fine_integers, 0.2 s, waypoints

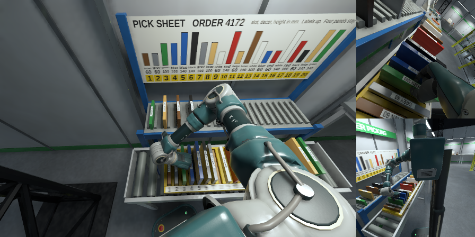R 327 -167 874, 4 -3 -100, -41 -91 1, 4, tips 15 34 124, 16 61 125, 7 45 63, -10 43 56, -22 42 51. Base. Head -26 52. Camera 121 -36 1578, 55 -27 -79, -44 -90 0
32746,-16728,87426,30468,-6614,765,427,1507,3373,12352,1566,6116,12509,665,4485,6307,-1017,4275,5602,-2204,4164,5096,0,0,0,-4547,9091

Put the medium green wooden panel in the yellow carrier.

32704,-16730,87294,30475,-6618,722,544,1507,3221,12351,1563,6271,12507,657,4439,6332,-1049,4227,5615,-2172,4089,5101,-10,4,0,-4519,9071
